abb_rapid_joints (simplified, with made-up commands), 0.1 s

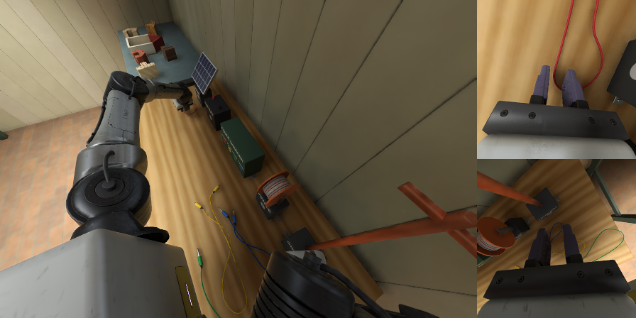R joints 121 10 -94 138 98 -94 150, 296 -30 337, 43 -21 -88, -44 -90 0, 23. L joints 68 87 -113 54 82 -43 82, 250 899 46, -8 50 -86, 99 15 0, 23. Torso joints 504. Base. Head 63 57. Camera 192 62 680, 25 48 -84, 89 -45 0
T_ROB_R: MoveAbsJ [121.0,10.4,-93.9,137.8,98.3,-93.8,150.3], v10, fine, tool0;
T_ROB_R: g_MoveTo 22.8;
T_ROB_L: MoveAbsJ [67.9,86.9,-113.0,53.6,81.7,-43.0,81.8], v10, fine, tool0;
T_ROB_L: g_MoveTo 23.2;
Set_torso [503.9];
Set_base [0.0,0.0,0.0];
Set_head [63.0,57.3];

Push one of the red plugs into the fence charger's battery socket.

T_ROB_L: MoveAbsJ [63.1,82.7,-114.6,46.5,89.9,-38.7,77.7], v300, fine, tool0;
Set_base [0.0,-0.1,0.0];
